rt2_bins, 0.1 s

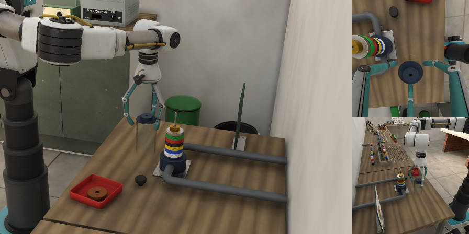R 487 -14 112, 1 0 -100, -85 53 0, 82, tips 0 -47 199, 41 23 199, -41 24 199. Base. Camera 918 -1272 739, -23 88 -41, 96 28 5

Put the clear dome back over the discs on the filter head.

0 128 128 128 128 128 128 150 128 128 128 128 128 128 128 128 128 128 128 128
